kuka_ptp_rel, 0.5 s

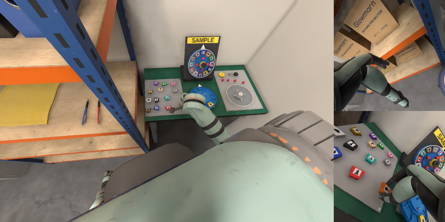R joints -7 18 -15 133 23 -109 78, 344 -256 346, 0 0 -100, 90 -43 0, 10, tips 13 23 104, 13 55 105, 5 37 57. L joints -29 16 -20 89 -19 -20 45, 177 244 81, 0 0 -100, -100 0 0, 81, tips 13 10 103, 18 -89 104, 3 -90 105. Torso joints 270. Base. Camera 100 -29 903, 39 -22 -89, -42 -91 4

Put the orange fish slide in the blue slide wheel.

R: PTP_REL {A1 6.40, A2 -1.53, A3 20.30, A4 -1.16, A5 12.18, A6 -11.17, A7 -0.74}
R: GRIP(0.0)
R: SET_middle({middle_x 0.1, middle_y 0.1, middle_z -3.0})
